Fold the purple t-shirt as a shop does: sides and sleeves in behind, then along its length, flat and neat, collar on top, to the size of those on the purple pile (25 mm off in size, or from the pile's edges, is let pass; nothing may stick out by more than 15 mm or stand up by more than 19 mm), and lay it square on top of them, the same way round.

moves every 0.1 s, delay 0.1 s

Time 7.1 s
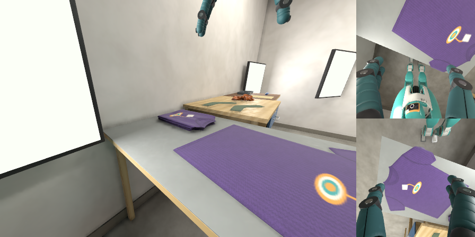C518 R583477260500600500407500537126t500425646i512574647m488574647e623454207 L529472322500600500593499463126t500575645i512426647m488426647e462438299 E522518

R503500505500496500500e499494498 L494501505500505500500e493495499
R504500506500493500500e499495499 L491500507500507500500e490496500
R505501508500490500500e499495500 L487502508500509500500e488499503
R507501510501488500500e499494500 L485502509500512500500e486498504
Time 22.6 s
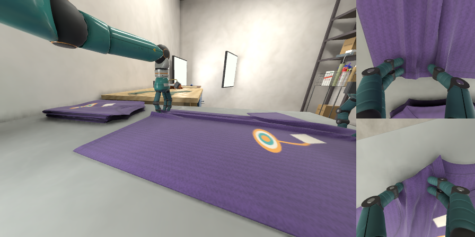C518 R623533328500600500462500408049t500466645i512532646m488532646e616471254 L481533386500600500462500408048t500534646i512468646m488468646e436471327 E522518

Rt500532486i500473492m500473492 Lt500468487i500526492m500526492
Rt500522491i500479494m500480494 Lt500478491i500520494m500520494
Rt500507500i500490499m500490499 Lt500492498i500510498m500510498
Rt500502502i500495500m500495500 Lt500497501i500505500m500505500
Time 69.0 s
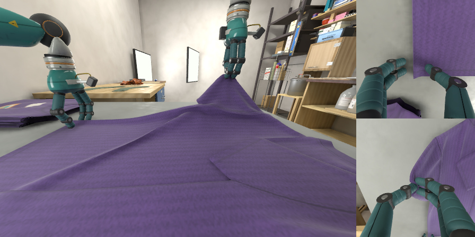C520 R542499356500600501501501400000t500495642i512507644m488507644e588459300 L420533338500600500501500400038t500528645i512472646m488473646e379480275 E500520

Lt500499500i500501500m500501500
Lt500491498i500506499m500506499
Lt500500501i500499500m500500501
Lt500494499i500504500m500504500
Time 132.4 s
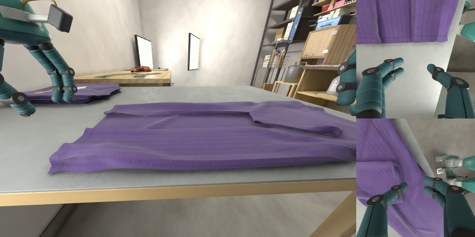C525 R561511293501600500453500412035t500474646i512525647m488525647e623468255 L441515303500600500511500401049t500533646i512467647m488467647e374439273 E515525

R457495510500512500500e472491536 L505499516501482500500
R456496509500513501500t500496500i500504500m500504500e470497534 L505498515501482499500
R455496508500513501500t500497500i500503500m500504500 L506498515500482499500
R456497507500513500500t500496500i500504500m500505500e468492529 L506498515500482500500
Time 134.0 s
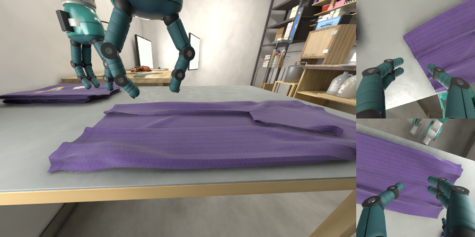C525 R485508298500600499405500469050t500466646i512533647m488533647e559459290 L450511330499600499593500463050t500534646i512467647m488467647e396425287 E515525

R457500494501512500500 L505498515501482500500
R460502493501511501500 L505499514501483500500
R465501493500510501500 L504498512500485499500e508501505
R471502492500509501500 L504499510500488500500e504504505
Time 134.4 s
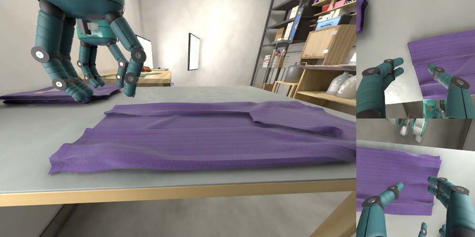C525 R470508296500600500401500484050t500466646i512533647m488533647e546458290 L452511335500600500599500485050t500534646i512467647m488467647e401424289 E515525

R475502490500508500500 L503499509500490500500e502506505
R480503490501506500500 L503498508500492500500e502504504
R485504489500504500500 L502499505500493500500
R490503489500503501500 L501499504501495500500
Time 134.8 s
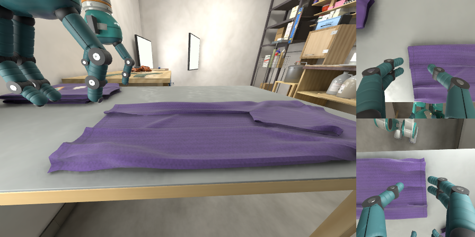C525 R459509291500600500400500495050t500466646i512533647m488533647e533458287 L454510339500600499600500501050t500534646i512467647m488467647e403425291 E515525

R494503489 L501500502
R498502493 L500500501500499500500
hold
R500500500
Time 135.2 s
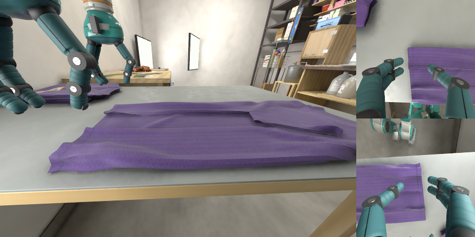C525 R458510288500600500400500496050t500466646i512533647m488533647e532459287 L454510339500600500600500504050t500534646i512467647m488467647e403425291 E515525

hold
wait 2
L499498501
L497496502501499499500
L495494503502498499500
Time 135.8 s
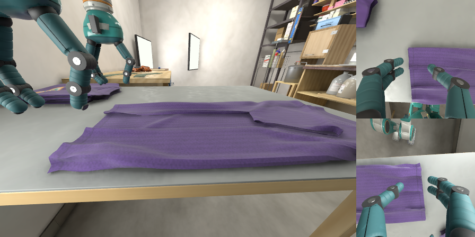C525 R458510288500600500400500496050t500466646i512533647m488533647e532459287 L453509340500600500600500504050t500534646i512467647m488467647e402425291 E515525

L493493504502498499500e494496494
L492490504503497498500e493494492
L490488505503496497500e491495490
L489488505503496497500e489497489
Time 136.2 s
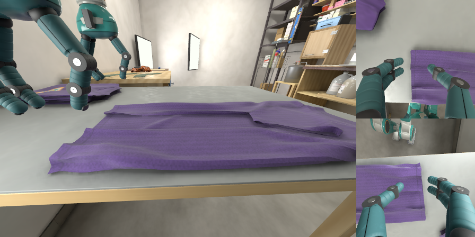C525 R458510288500600500400500496050t500466646i512533647m488533647e532459287 L450506341503600504600497508050t500534646i512467647m488467647e400424289 E515525

L488487506504496497500e487498489
L487485506504495496500e486497487
L487485505504494495500e485498486
L486486504504494494500e483501485
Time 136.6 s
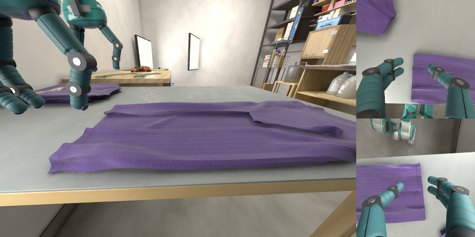C525 R458510288500600499400500496050t500466646i512533647m488533647e532459287 L444499344509599511598490516050t500534646i512467647m488467647e393423282 E515525

L487486504504494493500e482502485
L488487504504495493500e482505486
L489487504504495492500e482507486
L490489503504495491500e481510486
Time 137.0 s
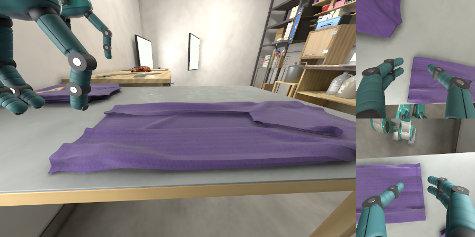C525 R458510288500600500400499496050t500466646i512533647m488533647e532459287 L440494346517597517595479522050t500534646i512467647m488467647e387424277 E515525

L493490502503495490500e482512488
L496492502503496490500e483514490
L497495501502497490500e483516491
L496499500501497491500e485518494
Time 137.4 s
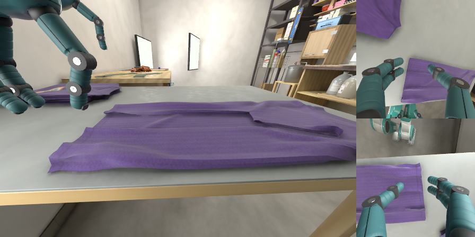C525 R458510288500600500400499496050t500466646i512533647m488533647e532459287 L437490347530592523590464527050t500534646i512467647m488467647e379429272 E515525

L495504499499497493500e487518496
L494509498498498496500e490518499
L494512497497499498500e492518502
L496514497496499499500
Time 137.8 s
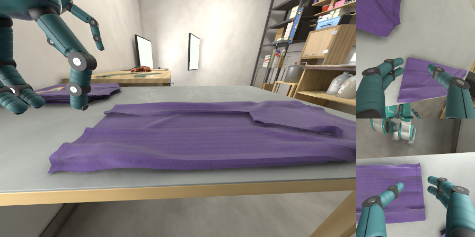C525 R458510288500600500400500496050t500466646i512533647m488533647e532459287 L435493346538590522585457531050t500534646i512467647m488467647e372439270 E515525

L499515496495500500500
L502517495495501501500e497519509
L505517496495502501500e500514510
L508516496496503501500e502514512
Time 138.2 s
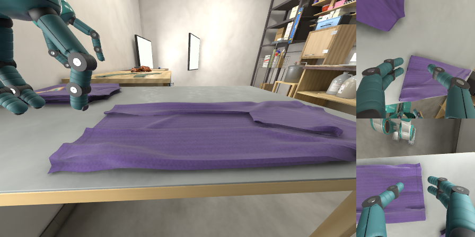C525 R458510288500600500400500496050t500466646i512533647m488533647e532459287 L435499345538591516585459533050t500534646i512467647m488467647e371446274 E515525

L510517495495504502500e503513513
L511515495496505503500e505510514
L514512496496505504500e507508516
L514512496496505505500e508509517
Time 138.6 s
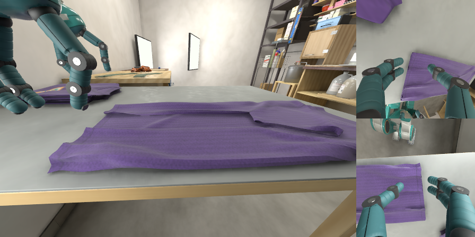C525 R458510288500600500400500496050t500466646i512533647m488533647e532459287 L440506342535594507589465530050t500534646i512467647m488467647e373451280 E515525

L515510496497506505500e510507518
L514510496498506506500e510504516
L513507496498506506500e511499515
L512505497498506506500e512497515
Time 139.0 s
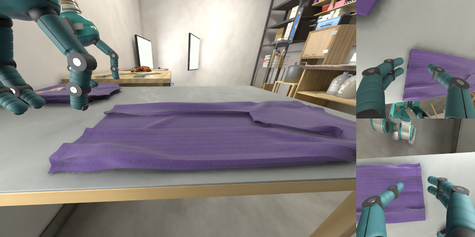C525 R458510288500600500400500496050t500466646i512533647m488533647e532459287 L446510340527596501594474523050t500534646i512467647m488467647e378453287 E515525

L511503498499506507500e512496514
L510503498500506507500e511498513
L508502497500505507500e512495512
L507500499500504507500e510494510
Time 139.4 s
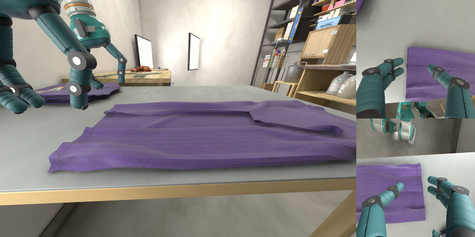C525 R458510288500600500400500496050t500466646i512533647m488533647e532459287 L450511339517599498597483515050t500534646i512467647m488467647e383451293 E515525

L506500499501504507500e511494510
L505499500501504506500e511493509
L503498500501504506500e510491507
L503498500501503505500
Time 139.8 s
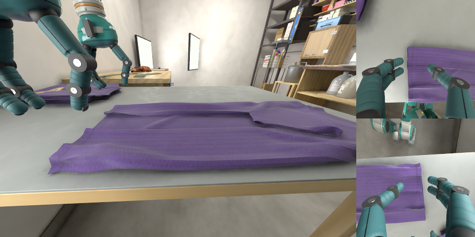C525 R458510288500600499400500496050t500466646i512533647m488533647e532459287 L452511339507600498599493509050t500534646i512467647m488467647e387448297 E515525

L502498500501502504500
L501498500501502504500e505494503
L501498500501502504500
hold
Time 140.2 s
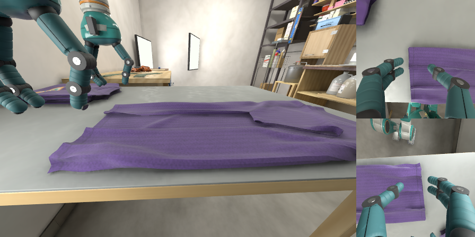C525 R458510288500600500400500496050t500466646i512533647m488533647e532459287 L452510339502600500600498506050t500534646i512467647m488467647e389446298 E515525

L500500500500501501500
hold
hold
R500501500 L500501500
R500503500t500503500i500497500m500497500 L500503500t500497500i500503500m500503500
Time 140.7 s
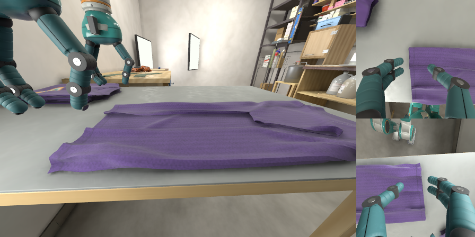C525 R458510288500600500400500496050t500466646i512533647m488533647e532459287 L452510339500600500600500505050t500534646i512467647m488467647e390446298 E515525

R499506500500500499500t500506499i500496500m500496500 L500506500500499500500t500494499i500505499m500504499
R499509500500499499500t500502500i500497500m500497500 L500509499t500498500i500502500m500502500
R499512499t500507498i500495499m500495499 L499512499500499499500t500493499i500505499m500505499
R500513499500498499500t500499500i500500499m500499500 L499513499500499499500t500501500i500499500m500500501
